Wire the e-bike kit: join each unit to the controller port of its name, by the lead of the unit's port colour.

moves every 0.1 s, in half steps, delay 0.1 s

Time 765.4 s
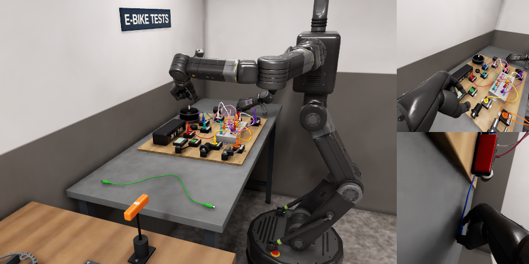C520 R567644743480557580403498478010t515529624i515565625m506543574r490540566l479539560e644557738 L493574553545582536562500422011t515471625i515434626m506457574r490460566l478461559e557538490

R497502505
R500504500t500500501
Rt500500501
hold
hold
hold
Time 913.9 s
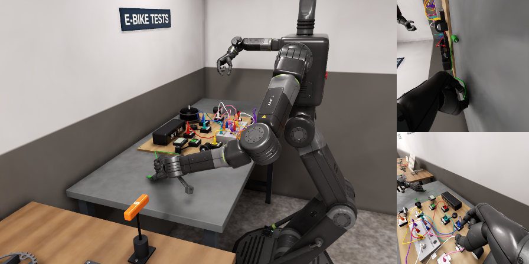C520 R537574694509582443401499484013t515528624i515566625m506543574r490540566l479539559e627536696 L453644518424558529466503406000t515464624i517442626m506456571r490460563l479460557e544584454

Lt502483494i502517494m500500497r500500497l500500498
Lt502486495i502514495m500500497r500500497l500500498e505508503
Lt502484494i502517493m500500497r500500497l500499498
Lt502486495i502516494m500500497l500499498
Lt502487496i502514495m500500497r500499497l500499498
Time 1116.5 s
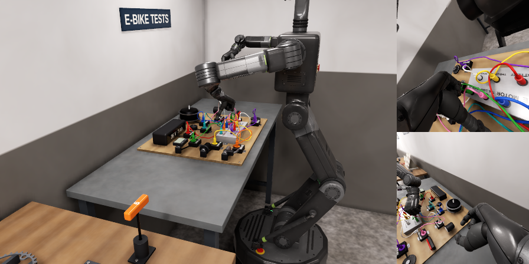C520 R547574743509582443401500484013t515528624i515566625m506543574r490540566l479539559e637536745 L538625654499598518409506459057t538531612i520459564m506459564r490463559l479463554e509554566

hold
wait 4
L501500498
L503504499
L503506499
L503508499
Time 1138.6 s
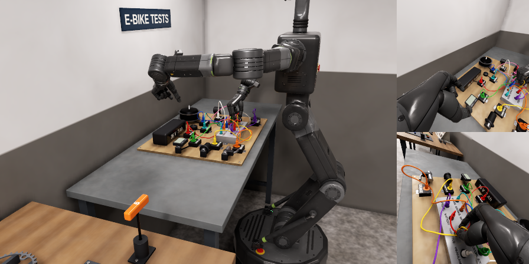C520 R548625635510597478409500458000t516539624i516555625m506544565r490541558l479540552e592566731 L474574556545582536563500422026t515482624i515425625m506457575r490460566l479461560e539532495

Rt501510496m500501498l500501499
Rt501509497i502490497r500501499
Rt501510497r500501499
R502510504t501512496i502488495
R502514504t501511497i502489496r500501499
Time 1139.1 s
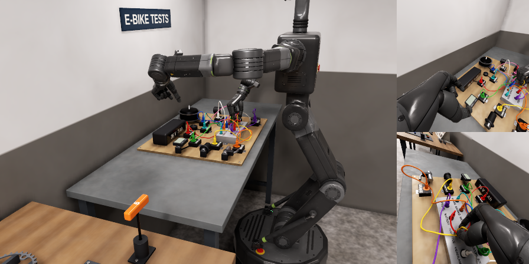C520 R548625635510597478409500458000t516539624i517555625m506545563r490542556l478541551e592566731 L474574556545582536563500422026t515482624i515425625m506457575r490460566l479461560e539532495

R504516505t500509497i501491496
R504516505i501491497
Rt500508497i501492497
Rt501509497i502490497
Rt501510497i502488496
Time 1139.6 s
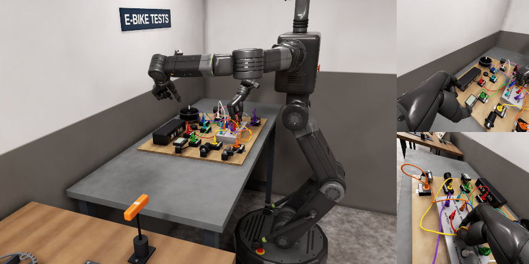C520 R548626636509597478409499458000t516539624i517555625m506545563r490543556l478541551e593567731 L474574556545582536563500422026t515482624i515425625m506457575r490460566l479461560e539532495

Rt501512496i502487495
hold
Rt500511497i501488496
Rt500510497
Ri502489496
Rt500507498i501491497l500501500
R502514504t500505499i501493498m500500501r500500501l500500501
R504518505t500504499i501495498m500500502
Rt500503499i501496499m500499503r500499503l501499502
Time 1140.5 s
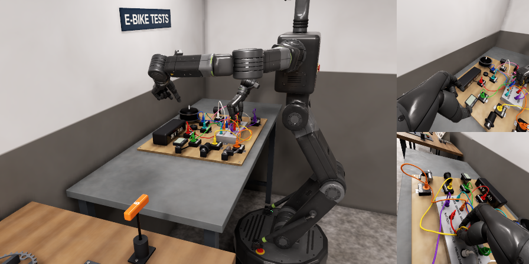C520 R548626636509597478409499458000t515538624i516555626m506545563r490543556l478542551e593567731 L474574556545582536563500422026t515482624i515425625m506457575r490460566l479461560e539532495

Rm500499504r500499503l501499503
R505514503m500499504r500499503l501499503
hold
Rr500500501
Rr500500501l500500501
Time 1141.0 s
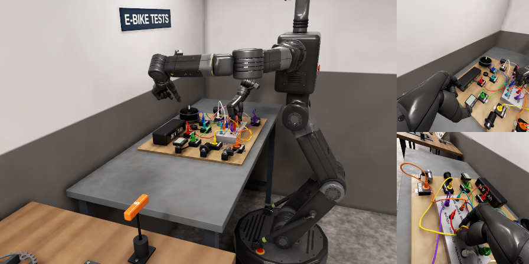C520 R548626636509597478409499458000t516538624i517556626m506544568r490541561l479540555e593567731 L474574556545582536563500422026t515482624i515425625m506457575r490460566l479461560e539532495

Rm500500501
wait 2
R505508503
R503502502
R503498502
R504494500t500502500i500496499m500500501r500500501l500500501
R504494500
Ri500496499m500500502r500499501
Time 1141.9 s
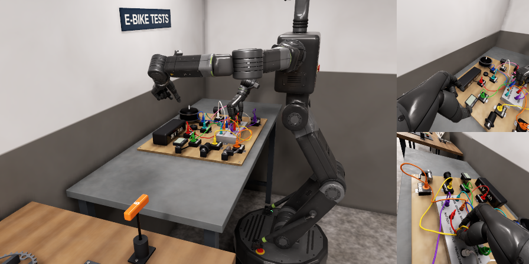C520 R548626636510597478409500458000t515538624i516557626m506544569r490541561l478540556e593567731 L474574556545582536563500422026t515482624i515425625m506457575r490460566l479461560e539532495

R502496501r500499501l501500501
hold
Rm500500501r500500501
Rm500500501l500500501
Rr500500501
Rt500501500i501497499m500500501
Rt500496500i500502499m500500502r500500502l500500501
Rt500492500i499507499l500500502
Rt500490500i499509500m500500502r500500502
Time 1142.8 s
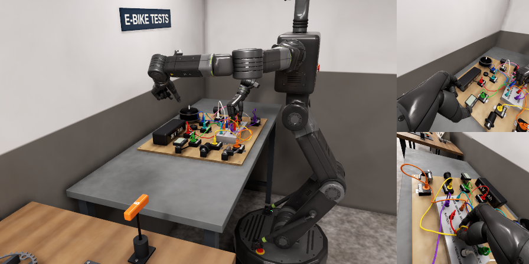C520 R548625636510597478409500458001t515535625i516559625m506543572r491541565l479540558e593566731 L474574556545582536563500422026t515482624i515425625m506457575r490460566l479461560e539532495

Rt500493500i499507500m500500502
Rm500500502l500499501
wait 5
Rm499500501
R502488501e494488501
R502466501e491478503
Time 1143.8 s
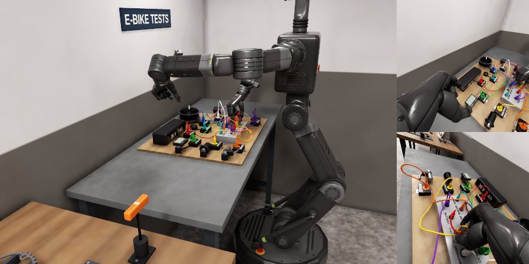C520 R548625636510597478409500458012t515528625i515565625m506543575r491541566l478539560e593566731 L474574556545582536563500422026t515482624i515425625m506457575r490460566l479461560e539531495

R502436504498502499500e491462511
R502410511497502498500m500500499e495446518
R502396534494504498500e519426534
R501396569492506497500
R499408602489508495500
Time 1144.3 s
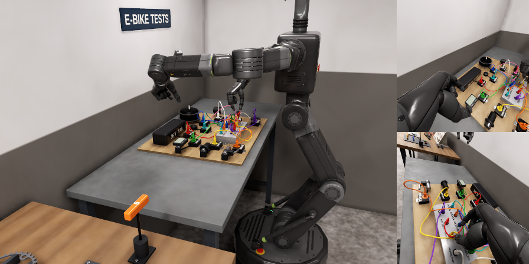C520 R548605641511596475408500461012t515528625i515565625m506544575r491541566l478539560e596552737 L474574556545582536563500422026t515482624i515425625m506457575r490460566l479461560e539531495

R499420623489510495500
R500436633487510494500
R499448638487510494500
R498456639486510496500
R498462639488508497500
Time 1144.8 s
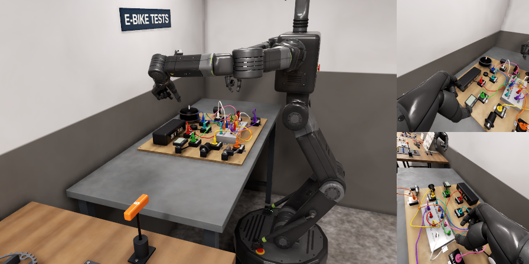C520 R548590672511593464405500469012t515528625i515565625m506544575r491541566l478539560e627538746 L474574556545582536563500422026t515482624i515425625m506457575r490460566l479461560e539531495

R498466644489508495500
R499468642489508495500
R499470642488508497500
R498470644488508497500
R498470644488508497500
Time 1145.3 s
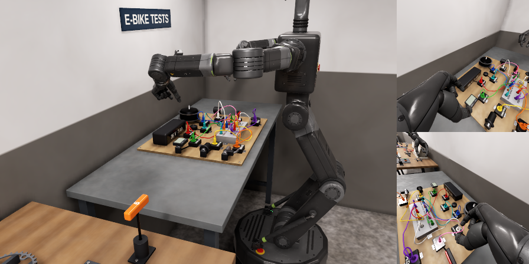C520 R547582707511588454403499476012t515528625i515565625m506544575r491541566l478539560e642537745 L474574556545582536563500422026t515482624i515425625m506457575r490460566l479461560e539531495

R499470642488510497500
R499470635488510497500
R498474622489508498500e475494505
R498478599492506497500
R500482578494504498500
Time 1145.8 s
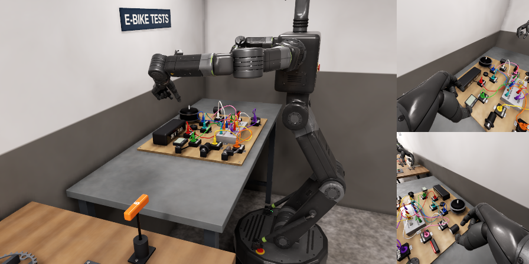C520 R546575737509583445401499483012t515528625i515565625m506544575r491541566l478539560e638536745 L474574556545582536563500422026t515482624i515425625m506457575r490460566l479461560e539531495

R500490548497504498500
R500496522
hold
R503498499
hold
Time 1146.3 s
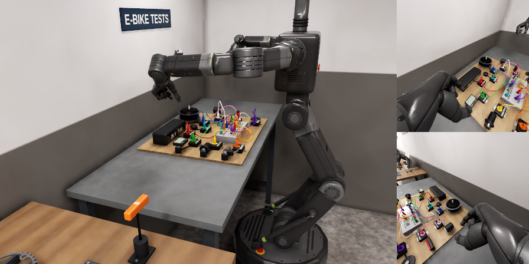C520 R546574744509582443401500485012t515528625i515565625m506544575r491541566l478539560e636536745 L474574556545582536563500422026t515482624i515425625m506457575r491460566l479461560e539531495

hold
hold
hold
hold
R499498497
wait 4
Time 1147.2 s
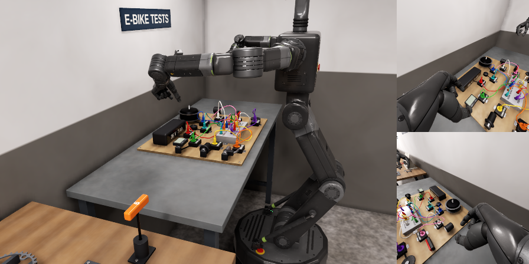C520 R546574743509582443401500485012t515528625i515565625m506544575r491541566l478539560e636536745 L474574556545582536563500422026t515482624i515425625m506457575r490460566l479461560e539531495

hold
hold
hold
hold
hold
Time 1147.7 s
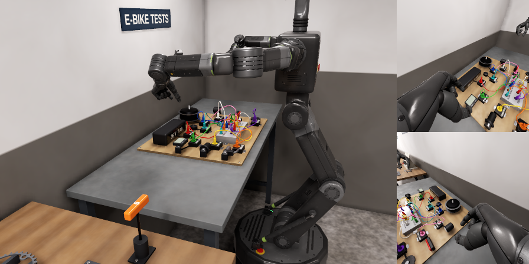C520 R546574743509582443401500485012t515528625i515565625m506544575r491541566l478539560e636536745 L474574556545582536563500422026t515482624i515425625m506457575r490460566l479461560e539531495

hold
hold
hold
hold
hold
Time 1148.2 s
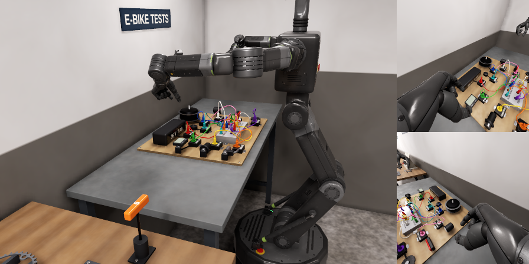C520 R546574743509582443401500485012t515528625i515565625m506544575r491541566l478539560e636536745 L474574556545582536563500422026t515482624i515425625m506457575r491460566l479461560e539531495

done
